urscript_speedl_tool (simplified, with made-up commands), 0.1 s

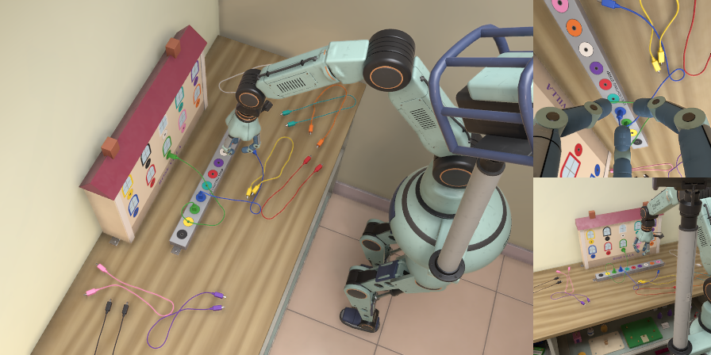R -19 1434 909, -15 99 -3, 26 1 -96, 26, tips 0 -21 146, 18 11 146, -18 11 146. Base. Camera 2420, 4 87 49, 100 -4 0

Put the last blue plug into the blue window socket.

speedl(in_tool([0.168, 0.004, 0.045, 0.68, -0.02, -0.42]), a=5)
rq_move(210)
set_thumb([0.000, 0.000, 0.000])
set_index([0.000, 0.000, 0.000])
set_middle([0.000, 0.000, 0.000])
set_base([0.000, 0.000, 0.00])
